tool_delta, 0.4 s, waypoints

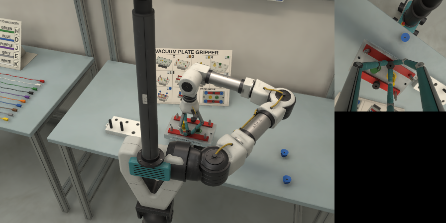R 72 1132 1070, 0 100 0, -97 0 26, 19, tips 0 -15 198, 14 8 198, -13 8 198. Base. Camera 1246, -2 68 73, 100 2 0

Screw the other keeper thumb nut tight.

R500501500500500468502t500499500i501500500m499500500 B500500500
